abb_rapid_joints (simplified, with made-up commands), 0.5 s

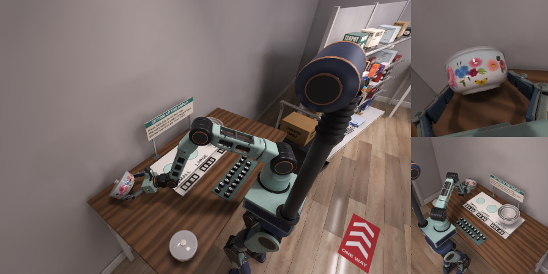R joints -31 66 0 95 0 -50 1, 681 381 62, 81 47 -35, 50 -86 0, 133. Torso joints 406. Base. Camera -58 672 944, 46 -63 -62, -81 -59 1
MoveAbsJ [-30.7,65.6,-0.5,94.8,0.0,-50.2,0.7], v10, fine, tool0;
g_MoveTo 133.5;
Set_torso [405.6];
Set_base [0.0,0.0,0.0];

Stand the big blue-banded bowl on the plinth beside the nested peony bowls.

MoveAbsJ [-30.4,61.0,-0.2,98.3,-0.5,-35.2,0.8], v100, fine, tool0;
g_MoveTo 130.7;
